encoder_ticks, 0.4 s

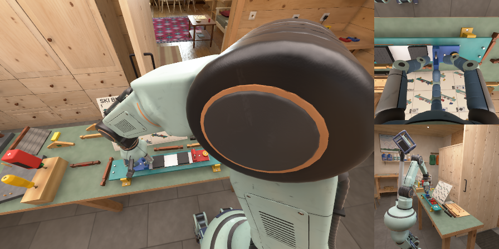R joints -50 19 108 -10 46 -3, 298 353 153, 4 1 -100, 50 86 3, 28, tips 0 -24 147, 21 11 147, -17 9 141. Torso joints 283. Base. Head -9 52. Camera 45 195 678, 61 -9 -78, -15 -99 0
1476,2268,3275,1935,2577,2012,28,0,-24,147,21,11,147,-17,9,141,283,0,0,2048,1950,2635

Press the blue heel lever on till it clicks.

1483,2278,3265,1962,2600,1986,43,0,-24,147,21,12,147,-34,21,153,282,0,0,2048,1951,2635
